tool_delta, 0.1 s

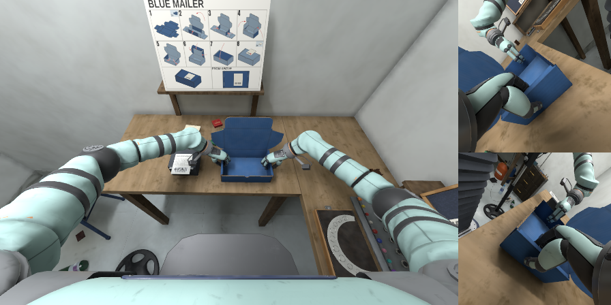R 178 621 372, -7 100 0, -100 -7 5, 10, tips 12 27 104, 17 49 105, 3 50 104. L -33 628 390, 7 100 0, -100 7 0, 3, tips 11 -34 102, 14 -50 104, 2 -51 104. Base. Head 0 52. Camera 661, 0 81 59, 100 0 0

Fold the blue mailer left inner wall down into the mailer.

R500503469500500500519t501490500i501511501m500509501 L500500502500500500497t506473484i503519492m501510496
